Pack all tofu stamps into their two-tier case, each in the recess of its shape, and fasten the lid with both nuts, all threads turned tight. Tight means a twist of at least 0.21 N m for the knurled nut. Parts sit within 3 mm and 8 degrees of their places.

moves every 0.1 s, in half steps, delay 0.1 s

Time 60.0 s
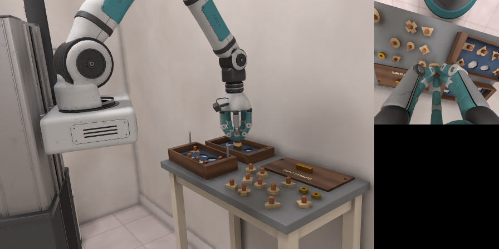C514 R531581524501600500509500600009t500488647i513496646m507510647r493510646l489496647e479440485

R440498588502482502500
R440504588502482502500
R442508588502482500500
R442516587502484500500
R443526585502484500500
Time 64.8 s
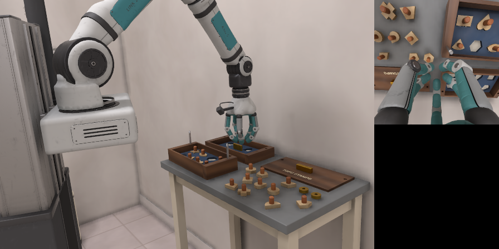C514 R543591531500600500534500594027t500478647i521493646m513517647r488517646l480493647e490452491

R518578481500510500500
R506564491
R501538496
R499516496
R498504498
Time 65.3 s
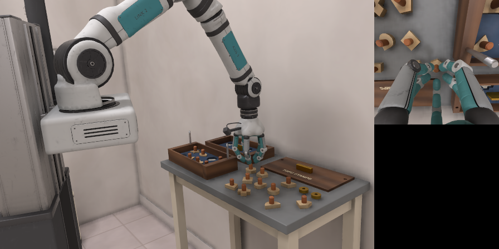C514 R546606528499600500539500592027t500478647i521493646m513517647r488517646l480493647e497461494

hold
hold
hold
R498506498t500504500i498501500m498497500r502497500l503502500
R498514498t500505500i496502500m497496500r502496500l505502500
R500516498t500505500m497496500r503496500
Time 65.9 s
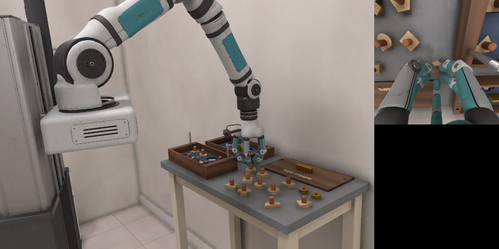C514 R546608528500600500538500592023t500481647i520494646m512516647r489516647l481494647e497462494

R500512498t500505500i496501500m497495500r503496500l505502500
R498508498t500505500i496501500m497495500r503496500l505502500
Rt500505500i496501500m496495500r503496500l505502500
R498500498t500506500i496502500m496495500r503496500l506502500
Rt500501499i495502500m499499499r501499499l501500499
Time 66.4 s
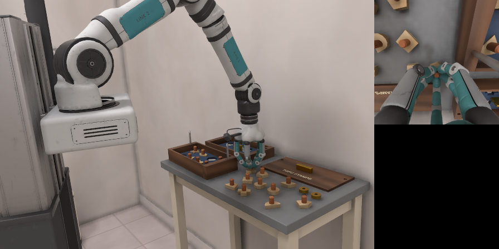C514 R546610528500600500538500592011t500487648i514495647m508511648r492511647l487496648e498464495

Rt500500499i495502500r500500499l501500499
Rt500504498i498500499m496495497r502497498l505501498
Rt500508497i495501496m493491495r505493496l510503496
Rt500511495i491503493m491488493r508489494l514504493
R498486498t500509496i491503495m492489494r507491495l512504494
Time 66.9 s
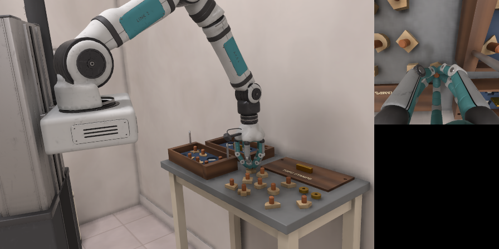C514 R546610528500600500538500592010t500488647i513496646m508510648r493511647l488496648e498464495

R498464498m492489493
R491434502500492500500i492503495r506491494l512504493
R482410511500476500500t500509495i491503495m491489492r506490494
R462408525500466500500t500510495i491503494l513504492
R439426541500462500500t500511494i489504493m490488491r507489492l514505491
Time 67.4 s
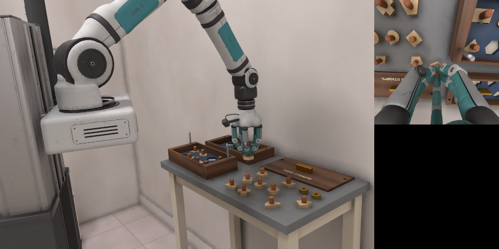C514 R542593531500600500524500597009t500488648i512496646m508510648r493510647l488496648e490452492

R422458554500462500500m490487491r508488492l515505491
R413488560500462500500
R411512560500462502500
R413528558500464502500
R428544547502466500500
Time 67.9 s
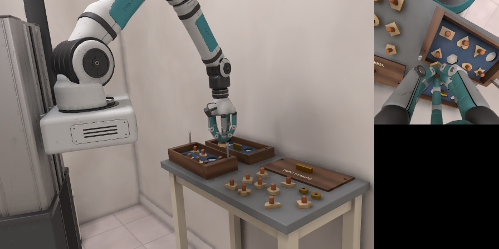C514 R520591548500600499489501599009t500488648i512496646m508510648r493510647l489497648e478449500

R451558531502466500500
R475552513502476500500
R491532504502490500500
R498512500
R498502498500500500500
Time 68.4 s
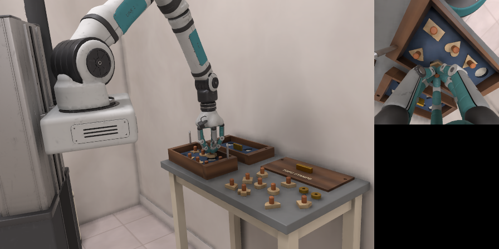C514 R513602553500600500472500596009t500488648i512496646m508510648r493510647l489497648e478455507

hold
hold
hold
R501500496500502500500
R501504496
R498508498
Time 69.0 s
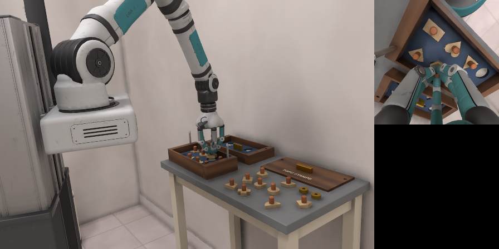C514 R513603553500600500472500596009t500488648i512496646m508510648r493510647l489497648e478456507

R498510498
R498508498
R498506498
hold
Rm489487491
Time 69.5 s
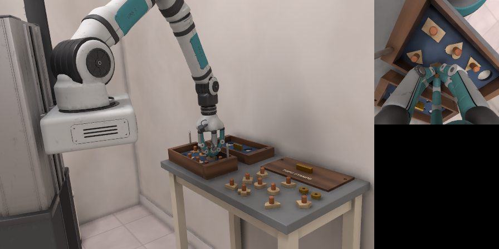C514 R513605553500600500472500596009t500488648i512496646m508510648r493510647l489497648e479457508

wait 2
Rt500506497i494502497m494493496r504494497l508502496
R498500498t500499500i499500500m500499500r500499500l501500500
R498502498i501500500m501500500r500501500l499500500
Rt500499500m500500499
Ri501500499m500501499r500501499l499500499
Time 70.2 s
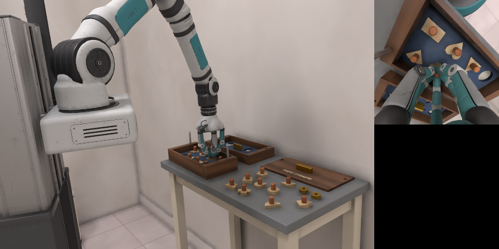C514 R513606553500600500472500596012t500486648i513496647m509511649r492511648l487496648e479457508

Rt500499499i501500499m500501499r499501499
R500496498t500495499i505498499m503504499r497504499l495498499
R500490498t500491498i508497500m505508498r495507499l493498499
R498472498t500492500i508497501m504506499r495506500
R499450494t500496500i505498501r497503501
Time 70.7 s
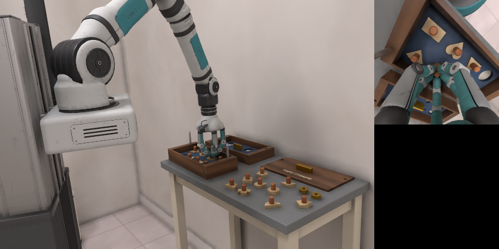C514 R513604553500600500472500596023t500480646i519494646m512515647r489516646l483495647e479456507

R507424483i501500500l498499500
R519410467i499500500
R533424443
R548450422500498500500m499500500
R556480411500496500500r500500499
